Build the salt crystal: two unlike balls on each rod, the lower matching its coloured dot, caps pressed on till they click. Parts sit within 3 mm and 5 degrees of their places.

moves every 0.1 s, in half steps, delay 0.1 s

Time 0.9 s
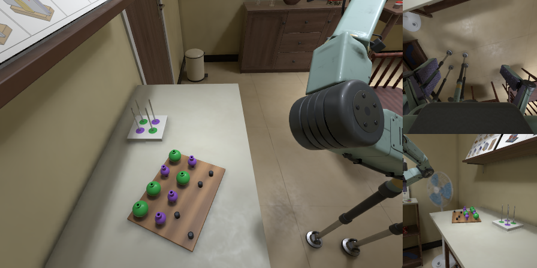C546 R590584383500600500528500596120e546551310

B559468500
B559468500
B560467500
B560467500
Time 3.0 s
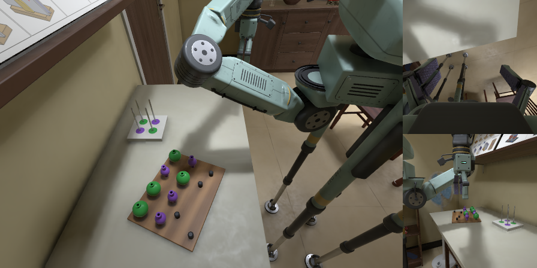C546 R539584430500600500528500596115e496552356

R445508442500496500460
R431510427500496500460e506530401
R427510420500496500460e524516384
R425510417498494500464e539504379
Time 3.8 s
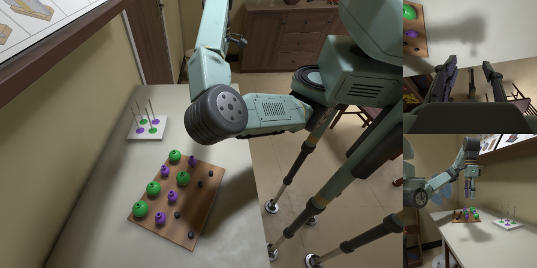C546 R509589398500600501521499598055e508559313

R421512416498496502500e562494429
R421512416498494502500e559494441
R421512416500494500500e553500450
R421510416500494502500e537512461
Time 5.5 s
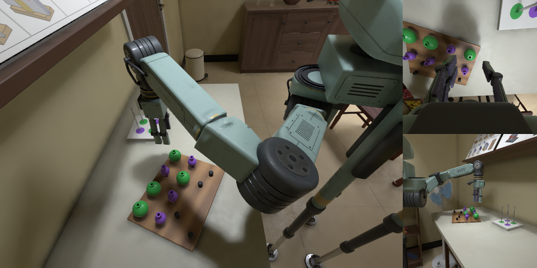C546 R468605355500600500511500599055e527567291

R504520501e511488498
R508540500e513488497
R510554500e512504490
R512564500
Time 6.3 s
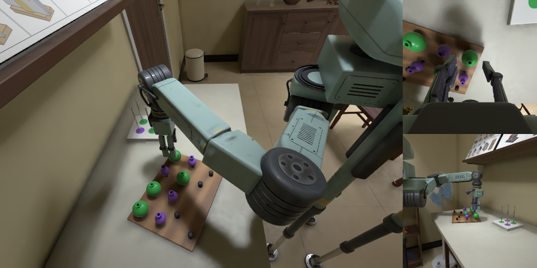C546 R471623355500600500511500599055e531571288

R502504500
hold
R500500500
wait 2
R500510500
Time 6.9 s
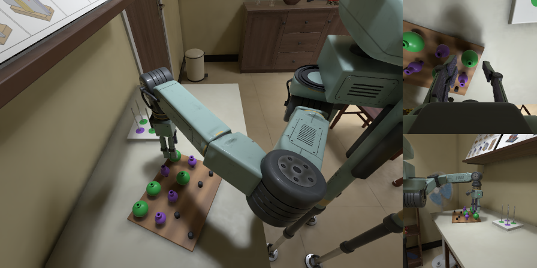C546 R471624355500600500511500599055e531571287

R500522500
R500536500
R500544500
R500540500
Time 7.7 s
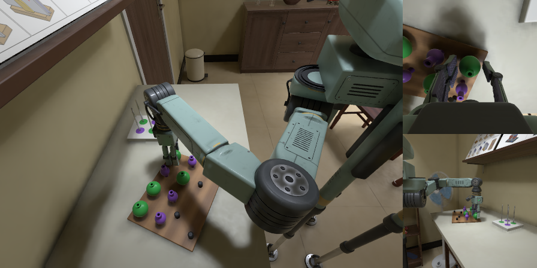C546 R471634355500600500511500599055e530576286

hold
R500500500500500500487
hold
hold
hold
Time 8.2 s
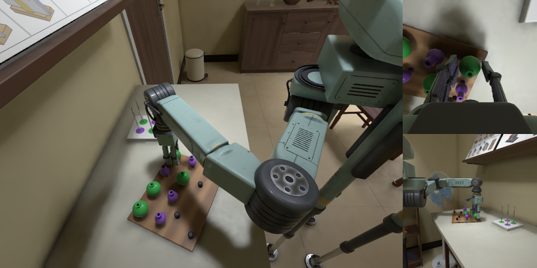C546 R471635355500600500511500599044e530576286

hold
R500500500500500500496
R500500500500500500496
hold
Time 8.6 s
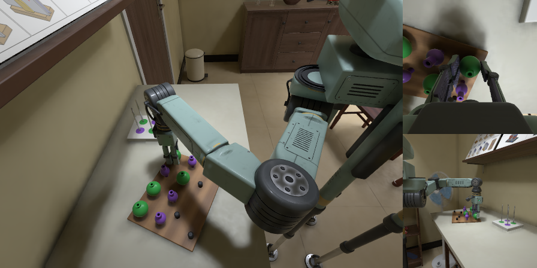C546 R471634355500600500511500599044e530576286

R500498500
R500486500
R500472500
R495448505
R487430516
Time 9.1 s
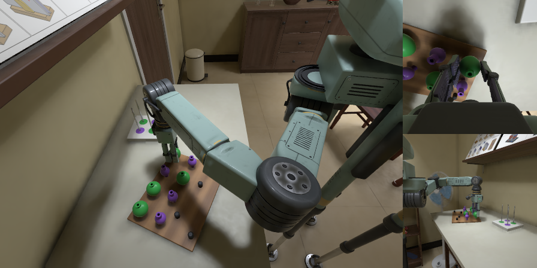C546 R470629355500600500511500599044e530573287

R472426537
R456430556
R445434568
R442438572
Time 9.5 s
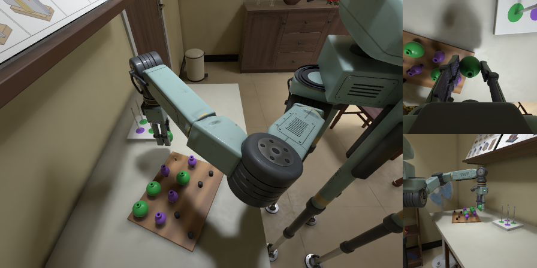C546 R462613365501600500511500599044e520565297

R440436573
R440440575
R437450579
R435464580
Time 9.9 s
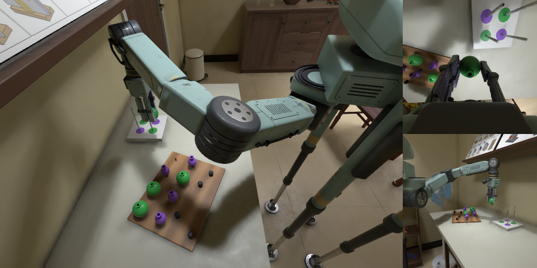C546 R449601382501600500511500599044e507559315

R431482586
R431496588
R434504582
R440504571
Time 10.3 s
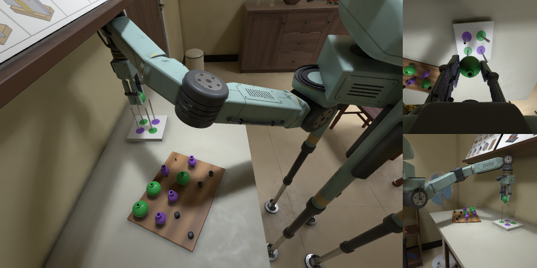C546 R435598400501600500511500599044e496559338

R457504550
R473502531
R487502512
hold
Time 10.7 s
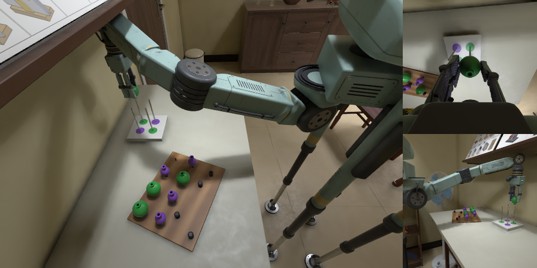C546 R429599408500600500511500599044e493560349

hold
hold
hold
R500508500
R500516500
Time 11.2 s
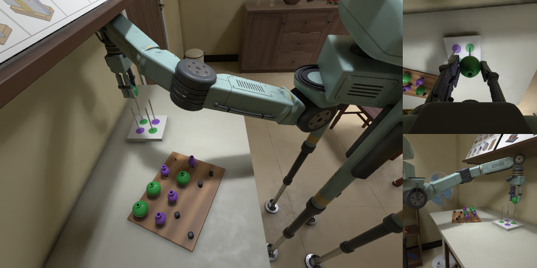C546 R429599408500600500511500599044e493561348

R498522500
R500528500
R500544500
R500562500
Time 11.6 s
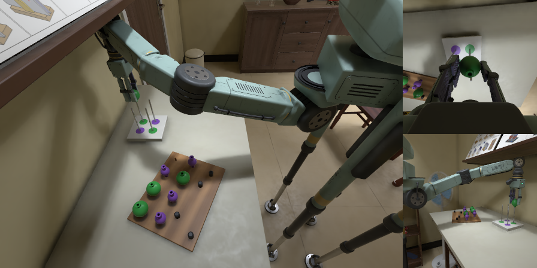C546 R429606408500600500511500599044e493564346

R500578500
R500586500
R500586500
R500580500
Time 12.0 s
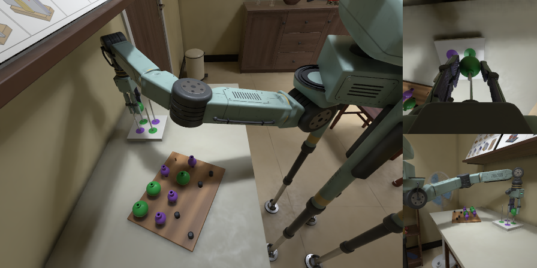C546 R429623408500600500511500599044e491572343

R500558500
R500534500
R500516500
hold
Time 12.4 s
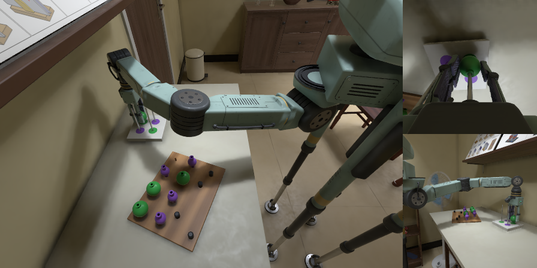C546 R429632408500600500511500599044e490576342

hold
R500502500500500500511
hold
hold
hold
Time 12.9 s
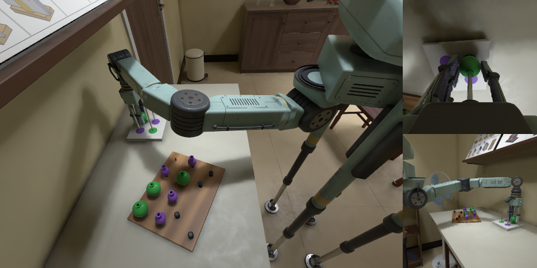C546 R429632408500600500511500599052e490576342

hold
hold
R500492500
R500480500
R500458500
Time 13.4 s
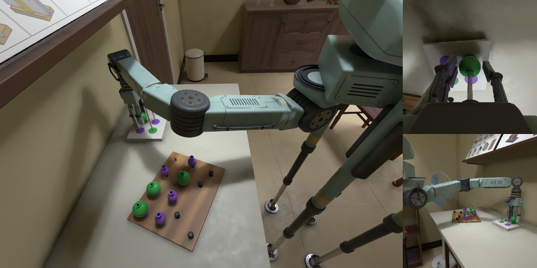C546 R429631408500600500511500599055e491575342

R500432500
R500412500
R500402498
R506408483
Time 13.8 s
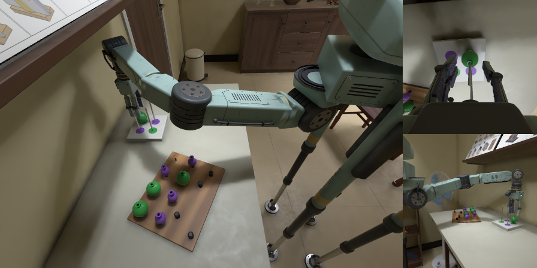C546 R429616407500600500511500599055e492567344

R515426458
R522456431e526468442
R528480412
R532500402
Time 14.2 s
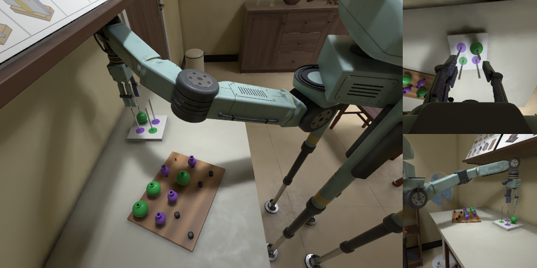C546 R432603397499600500511500599055e497560333

R536510395
R537518391
R537524391
R536528393
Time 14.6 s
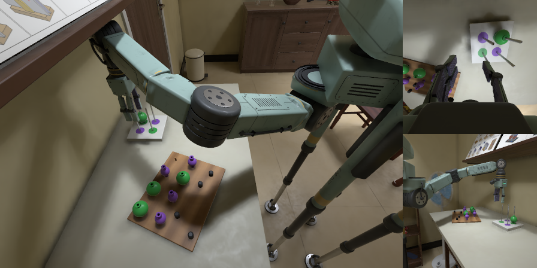C546 R440605375499600500511500599055e507562313

R537530391
R536530393
R536530395
R535532397
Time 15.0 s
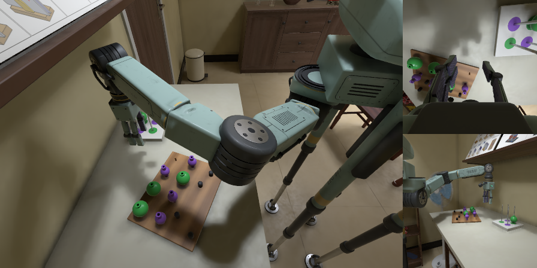C546 R447611352499600500511500599055e520566297

R536534395
R532536402
R528542414
R521538435
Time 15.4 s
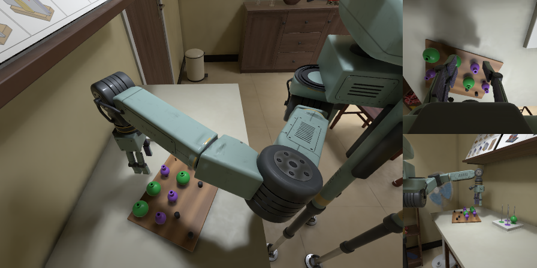C546 R454618331499600500511500599055e534572285

R515528456
R509516477
hold
hold
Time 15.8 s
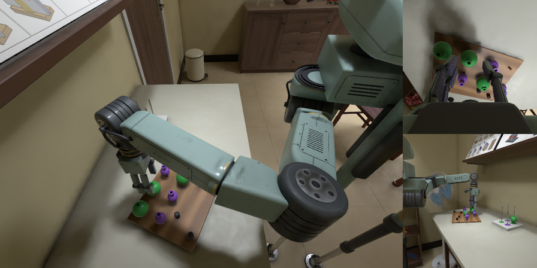C546 R457624323500600500511500599055e538574283

hold
hold
hold
R500510500
R500522500
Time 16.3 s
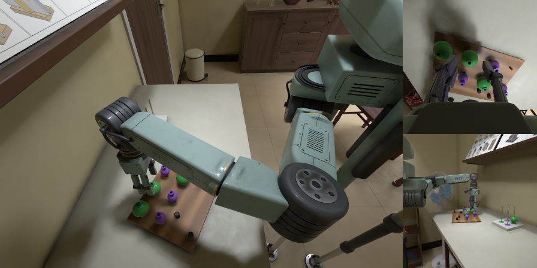C546 R457624323500600500511500599055e537574283

R500536500
R498544500
R498540498
R500528500
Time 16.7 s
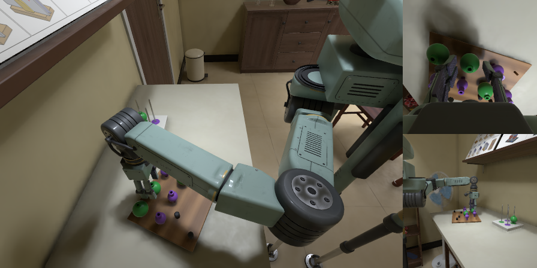C546 R457633323500600500511500599055e537578282

R500514500
hold
hold
hold
R500500500500500500486
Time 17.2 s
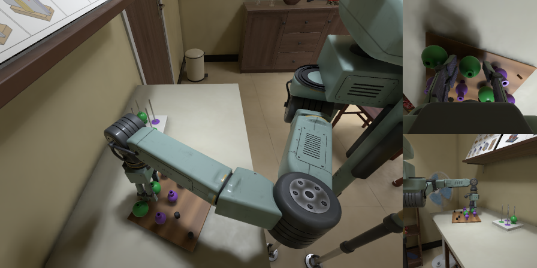C546 R457634323500600500511500599055e537579282

hold
hold
hold
hold
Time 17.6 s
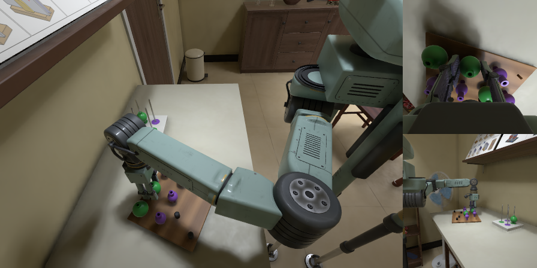C546 R457634323500600500511500599044e537579282

hold
R500494500500500500496
R500484500
R500466502
R498446508
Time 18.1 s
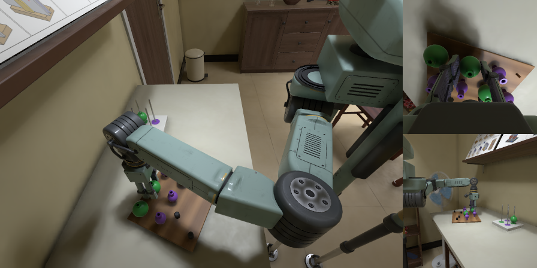C546 R457631323500600500511500599044e537578282

R495438524
R490444547
R486454569
R483460584
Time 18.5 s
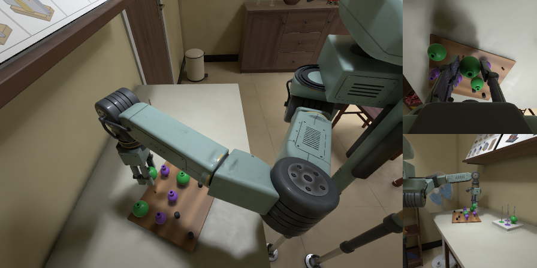C546 R455619332500600500511500599044e532571286

R481460594
R478460596
R478460598e446468554
R480460596e450468557
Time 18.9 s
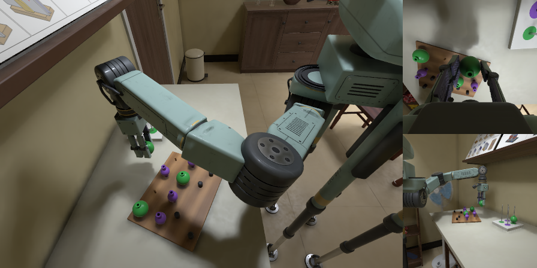C546 R451611352500600500511500599044e521565297

R480460596
R479460594
R478464596
R480468598
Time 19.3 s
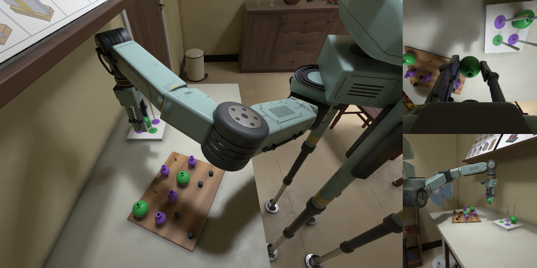C546 R447602372500600500511500599044e510560311

R481476592
R483486584
R486496567
R491500545
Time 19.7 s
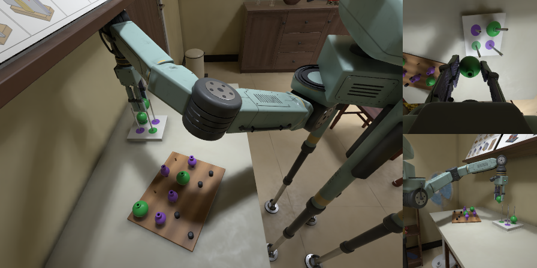C546 R443599390500600499511501599044e502558325

R496502522
R498502508
hold
hold
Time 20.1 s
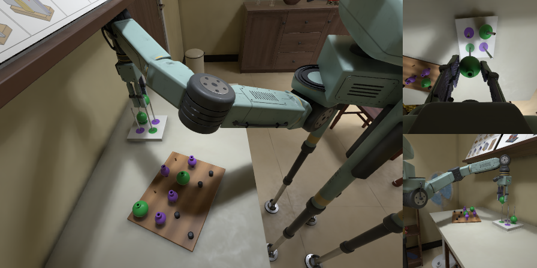C546 R443599393500600500511500599044e501558327

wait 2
R498506500
R498514502
R498522502
R500528500
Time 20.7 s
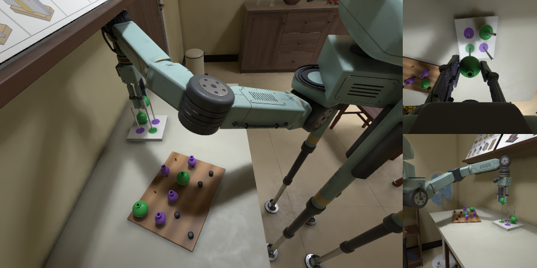C546 R442602393500600500511500599044e501559327

R500544500
R500564500
R500580500
R500584500
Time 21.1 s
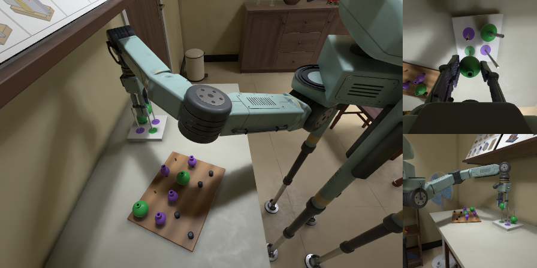C546 R442615393500600500511500599044e499565324

R500580500
R500574500
R500556500
R500534500
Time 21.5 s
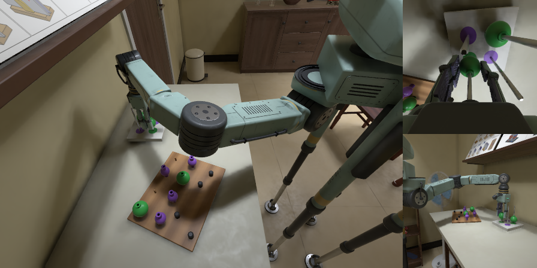C546 R442630393500600500511500599044e498572322

R500516500
hold
hold
R500500500500500500511
hold
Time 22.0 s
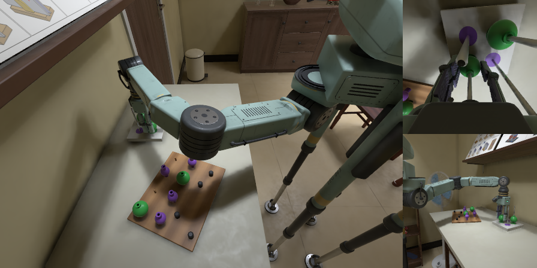C546 R442632393500600500511500599044e498573322

hold
hold
hold
hold
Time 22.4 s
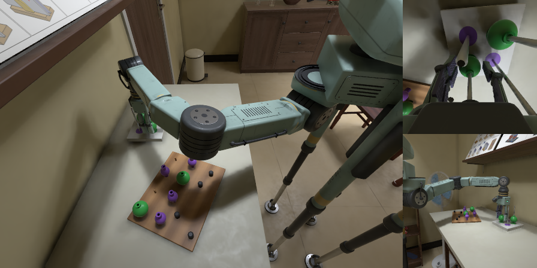C546 R442632393500600500511500599055e498573322

R500494500
R500482500
R500458500
R500432500e507462507
R500412500e508454512
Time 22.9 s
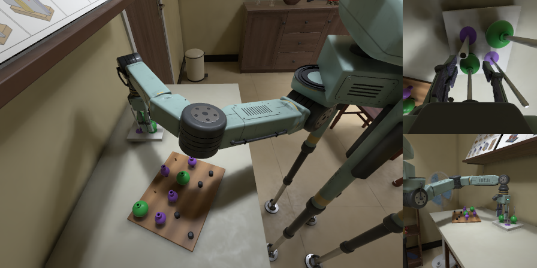C546 R442626393500600500511500599055e499569323

R500406500e509452514
R504414493
R508432479
R517460457
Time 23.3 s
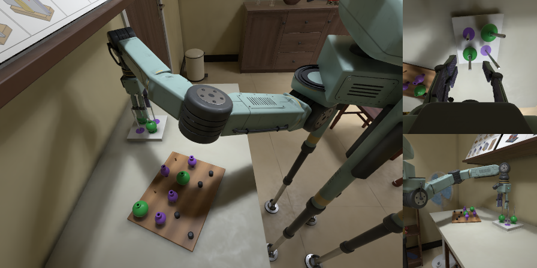C546 R443607392500600500511500599055e502560324

R525486436
R533510417
R537528408
R539538402
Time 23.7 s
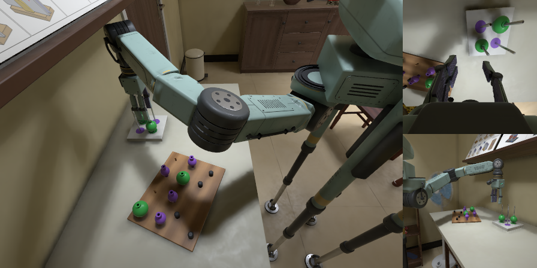C546 R449606378499600500511500599055e510561309

R539540402
R541542400
R540542402
R538544406
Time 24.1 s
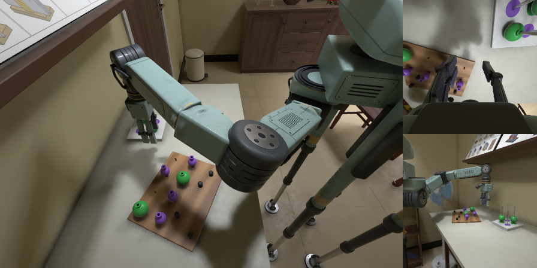C546 R457614357499600500511500599055e524567293

R533542417
R528538434
R519526457
R508514479
